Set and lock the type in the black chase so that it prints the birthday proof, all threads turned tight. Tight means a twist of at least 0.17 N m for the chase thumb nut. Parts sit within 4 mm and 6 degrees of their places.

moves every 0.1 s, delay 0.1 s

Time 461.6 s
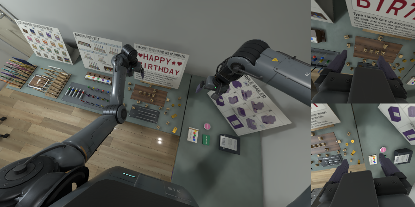C572 R572638310500600500597500474094e609546251 L463669362500600500596500474094e448628278

hold
R500498500 L500498500
R500493500e500493500 L500493500e500493500
R500486500e500485500 L500486500e499485500
R500479501e500480500 L500480501e500480500
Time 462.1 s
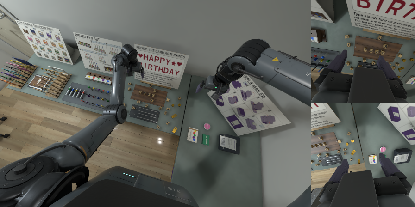C572 R571634310500600500597500474094e608543251 L462666361500600500597500474094e448625278

R500475500e500478499 L500475500e502479500
R500476500e500478499 L500475500e502479500
R501479500e500479500 L500479500e501479500
R500481500e500480500 L500481500e500480500
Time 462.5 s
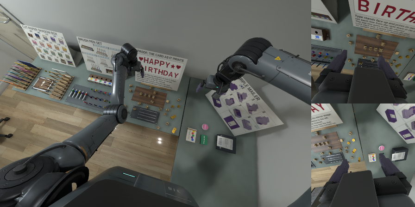C572 R571636311500600500597500475094e609546251 L462668361500600500597500475094e449628277

R500480500e500480500 L500480500e500480500
R500479500e500480500 L500479500e500480500
R500480500e500480500 L500480500e500480500
R500481500e500480500 L500481500e500480500
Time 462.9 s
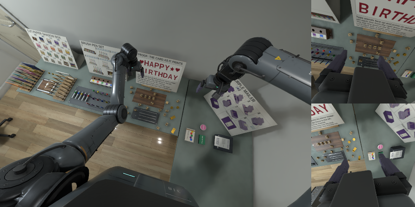C572 R571636309500600500596500474094e607546249 L462668361500600500596500473094e448629277

R500481500e500481500 L500481500e500480500
R500481500e500481500 L500481500e500480500
R500482500e500481500 L500482500e499481500
R500487500e500483501 L500486500e497482499
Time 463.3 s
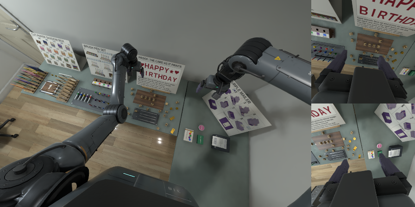C571 R573636312500600500597500475094e610545252 L464667362500600500597500474094e450628279

R500494500 L500493500e498489499
hold
hold
hold
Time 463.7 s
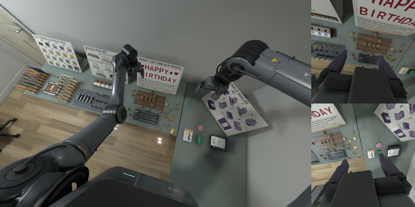C572 R574637310500600500597500475094e611545252 L465668362500600500597500474094e450627278

hold
R500506487 L497503492502500499500
R499514473 L494507483505500499500
R499524458 L491513472508500498500
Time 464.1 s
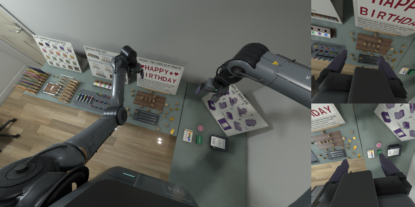C571 R571635306500600500597500474094e609543248 L462665359501600502597500474094e448626274

R499528450e524513476 L488514469510500497500
R499530445e521513476 L486515466510500497500
R498530446 L487514466510500497500
R499530446 L486514466510500498500
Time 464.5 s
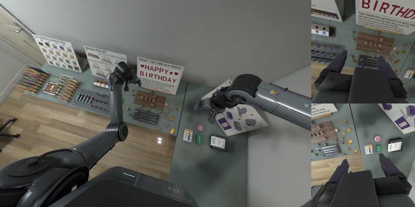C572 R573651285500600500597500475094e621551241 L459675345505598518597500474094e451640257

R499530446 L487514466510500498500
R499530446e514519477 L486514466510500497500
R499530446 L486514466510500497500
R499530446e512528471 L486513466510500497500
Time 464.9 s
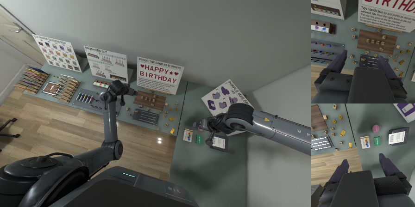C572 R570661259500600500597500474094e626557228 L451678329509594533597500474094e441645232

R498530446e512533466 L486513466510500497500e421494448
R499530445e510531463 L487514466511500497500e405480451
R498530446e508527460 L487514466511500497500e415469452
R499530446e506523457 L489514465510500496500e437464455
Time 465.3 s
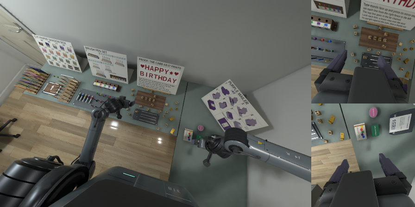C572 R572678237500600500597500475094e634573216 L447687315512587547597501474094e412645211

R500529446e505517455 L488513466510500496500e458465457
R499528450e503512454 L486512469511500497500
R500525454 L488511471510500498500
R500519464 L490508477508500499500
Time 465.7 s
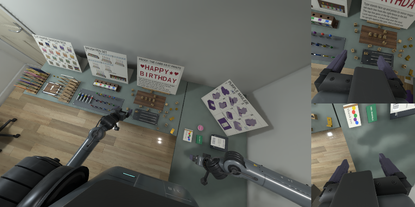C572 R572690214500600500597500475094e636581197 L442692300516578560597499474094e392630191

R500513476e499501476 L493505485505500499500
R500506489 L496503493
R500502497 L498501498501500500500
R500500501
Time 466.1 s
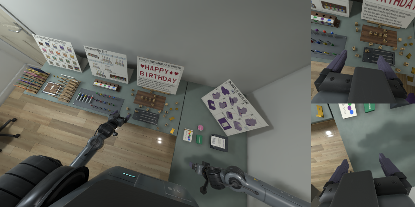C572 R572695205500600500597500475094e636582186 L439694294517574564597500474094e391624183

hold
hold
B502503500
B506509500
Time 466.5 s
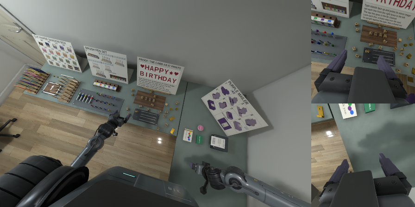C572 R572695205500600500597500475094e636582186 L439694295517574565597500474094e391624182

B511517500
R499500502 B515523500
L499500501 B519529500
B523535500
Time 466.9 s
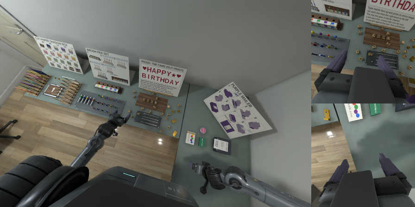C572 R569698204500600500597500474094e634584184 L437697295518574565596500473094e389627181

B527540500
B530544500
B532548500
B534552500
